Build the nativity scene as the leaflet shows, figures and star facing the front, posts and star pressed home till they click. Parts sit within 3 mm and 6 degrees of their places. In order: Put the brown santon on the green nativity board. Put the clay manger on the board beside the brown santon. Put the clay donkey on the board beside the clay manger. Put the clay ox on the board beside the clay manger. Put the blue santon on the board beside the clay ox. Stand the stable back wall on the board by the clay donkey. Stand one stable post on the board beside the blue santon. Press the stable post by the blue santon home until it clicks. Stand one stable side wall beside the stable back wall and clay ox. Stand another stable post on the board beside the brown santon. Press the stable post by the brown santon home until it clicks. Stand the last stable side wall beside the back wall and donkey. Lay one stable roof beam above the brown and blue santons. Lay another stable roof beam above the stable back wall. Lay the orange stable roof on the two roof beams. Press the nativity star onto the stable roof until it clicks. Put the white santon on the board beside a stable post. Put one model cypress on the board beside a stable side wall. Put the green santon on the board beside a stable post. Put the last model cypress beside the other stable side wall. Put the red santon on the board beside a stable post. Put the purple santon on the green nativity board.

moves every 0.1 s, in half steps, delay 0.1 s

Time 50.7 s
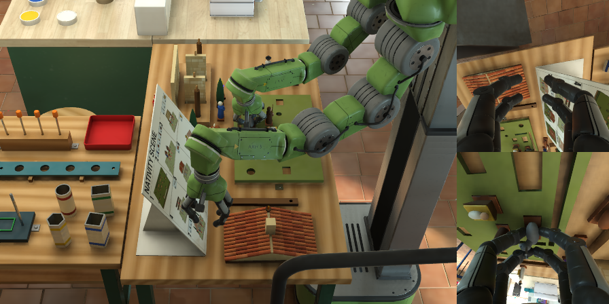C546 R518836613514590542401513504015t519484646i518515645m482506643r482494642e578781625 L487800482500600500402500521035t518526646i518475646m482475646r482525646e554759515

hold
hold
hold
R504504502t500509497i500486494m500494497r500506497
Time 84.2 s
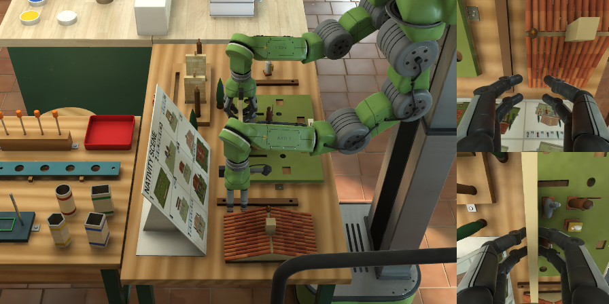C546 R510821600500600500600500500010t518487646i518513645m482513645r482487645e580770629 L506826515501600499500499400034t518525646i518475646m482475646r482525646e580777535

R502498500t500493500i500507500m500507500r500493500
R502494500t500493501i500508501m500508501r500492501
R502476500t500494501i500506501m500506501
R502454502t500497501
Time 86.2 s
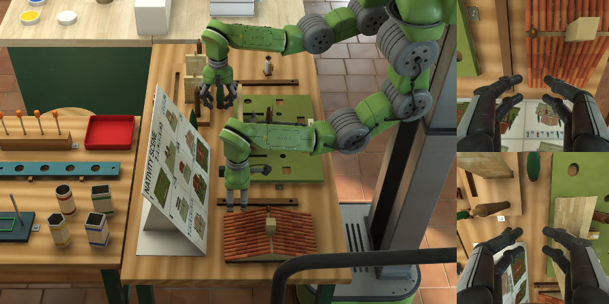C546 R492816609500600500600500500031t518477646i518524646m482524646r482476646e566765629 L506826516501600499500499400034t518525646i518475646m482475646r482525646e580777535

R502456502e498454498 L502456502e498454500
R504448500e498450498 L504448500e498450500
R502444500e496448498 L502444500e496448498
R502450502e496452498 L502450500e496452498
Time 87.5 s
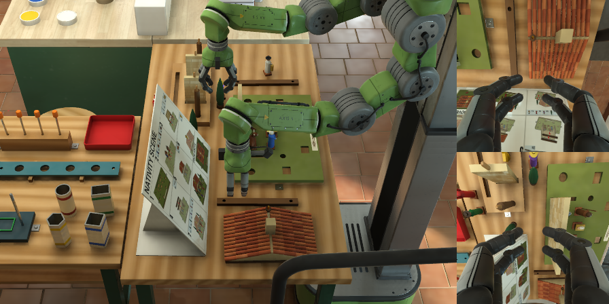C546 R492800609500600500600500500031t518477646i518524646m482524646r482476646e566748629 L506810516501600499500499400034t518525646i518475646m482475646r482525646e580759535

R449510525
R445510529
R449508527500498502500
R460506523
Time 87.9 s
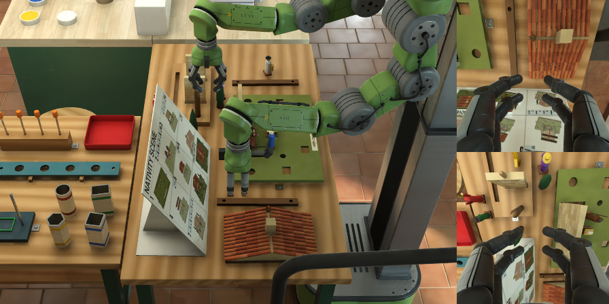C546 R483802613501600500600499500031t518477646i518524646m482524646r482476646e557746630 L506810516501600499500499400034t518525646i518475646m482475646r482525646e580759535

R472504517
R480502514
R490500508
hold
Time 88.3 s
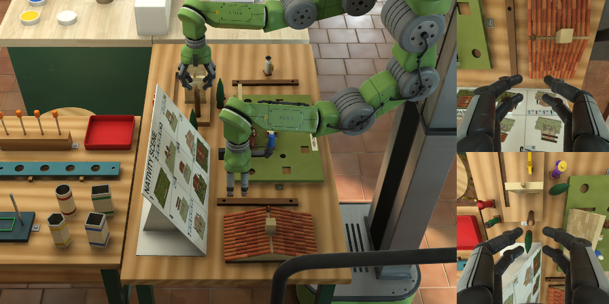C546 R475803617501600500600499501031t518477646i518524646m482524646r482476646e551744631 L506810516501600499500499400034t518525646i518475646m482475646r482525646e580759535

hold
hold
R502518500
R502538500502502502500
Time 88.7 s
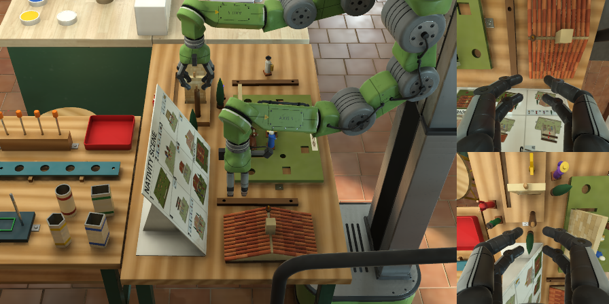C546 R475804617500600500600500501031t518477646i518524646m482524646r482476646e551744631 L506810516501600499500499400034t518525646i518475646m482475646r482525646e580759535

R502552502
R502556502
R502548502
R502536500t500502500i500498500m500498500r500502500
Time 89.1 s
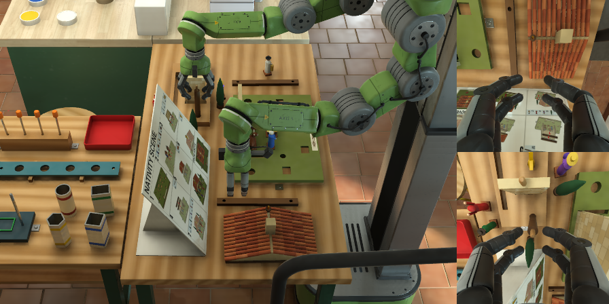C546 R475815618500600501600500500031t518477646i518524646m482524646r482476646e551747630 L506810516501600499500499400034t518525646i518475646m482475646r482525646e580759535

R504522500t500508500i500493500m500492500r500508500
R504512502t500511500i500489500m500489500r500511500
Rt500504500i500495500m500495500r500505500
R502500502t500506498i500490497m500490497r500510497
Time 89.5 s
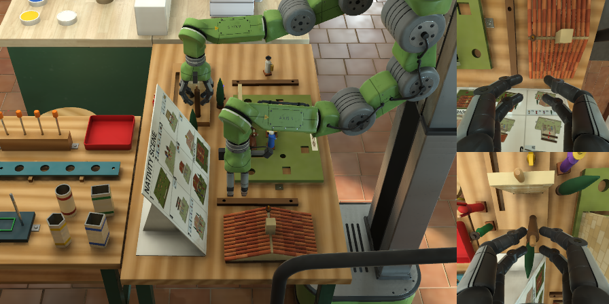C546 R475820618500600501600500500016t518485646i518517646m482516646r482484646e551749630 L506810516501600499500499400034t518525646i518475646m482475646r482525646e580759535

Rt500515493i500479490m500480490r500520490
Rt500524488i500468483m500469483r500531483
Rt500523488i500469483
Rt500523488i500468482
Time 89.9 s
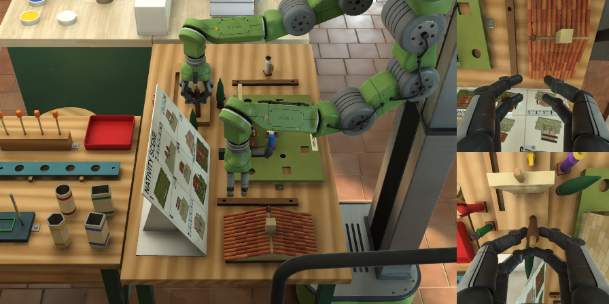C546 R475820618499600501600501500012t518487646i518515645m482505642r482495642e551749630 L506810516501600499500499400034t518525646i518475646m482475646r482525646e580759535

R502494500i500468483
R502470500
R502440502
R502412502
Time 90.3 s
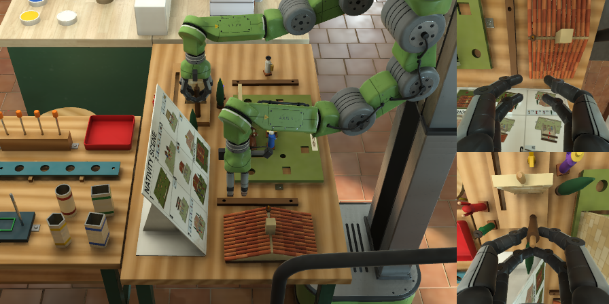C546 R474816618499600501600501501011t518487645i518515645m482505642r482495642e551749630 L506810516501600499500499400034t518525646i518475646m482475646r482525646e580759535

R504394502
R506388500500506498500
R510388494500518498500
R530398483500534498500
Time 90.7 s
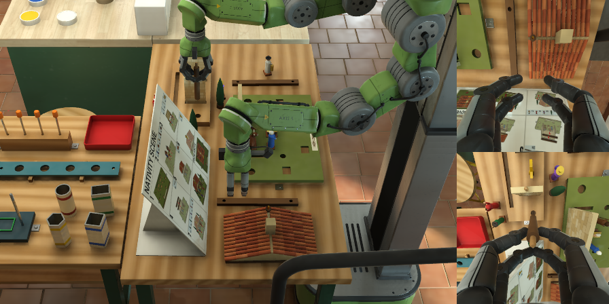C546 R475794618499600501600501497011t518487645i518515645m482505642r482495642e552742631 L506810516501600499500499400034t518525646i518475646m482475646r482525646e580759535

R553414469500546498500
R577446454500554498500
R591476444500556498500e558502485 Le498502500
R597496440500556496500e564506487 Le498504500
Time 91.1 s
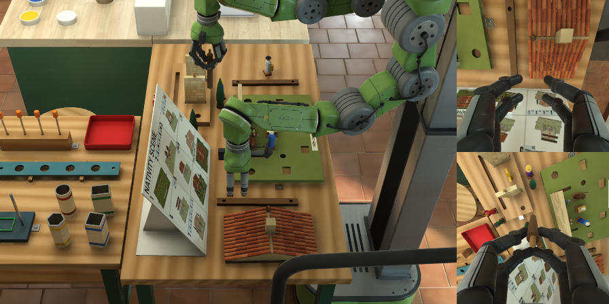C546 R489779608498600501591502459011t518487645i518515645m482505642r482495642e562738628 L506810516501600499500499400034t518525646i518475646m482475646r482525646e580760535

R599504438500556496500e560514489
R599508438500556496500e558522491
R597508440500556498500e558520493
R597506440500556498500
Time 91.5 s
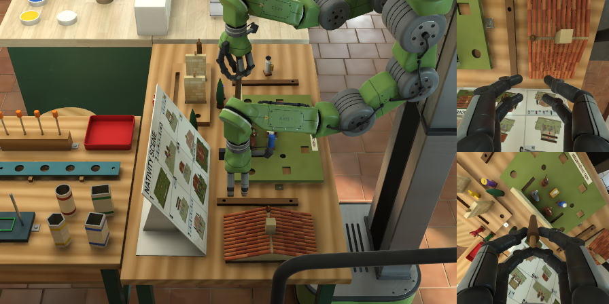C546 R507780597499600501571501430011t518487645i518515645m482505642r482495642e573741626 L506810515501600499500499400034t518525646i518475646m482475646r482525646e580760535

R597508440500554498500
R595512442500552498500e544514499
R589518446500550496500e542512501
R575530455498546496500e532520503 Le498498500
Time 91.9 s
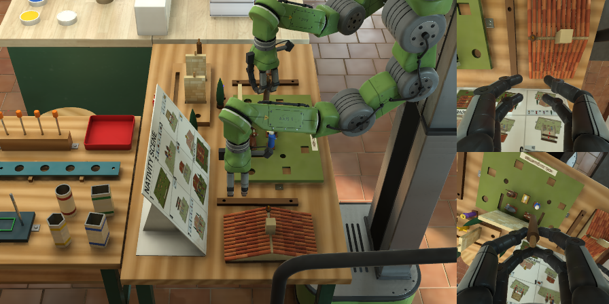C546 R526782584499600501539502408011t518487645i518515645m482505642r482495642e584746626 L506810516501600499500499400034t518525646i518475646m482475646r482525646e580760535

R561546463498544498500e526532503 Le498496500
R545560475500542498500
R530572485500536498500e516540506 Le500498500
R516584492498524500500
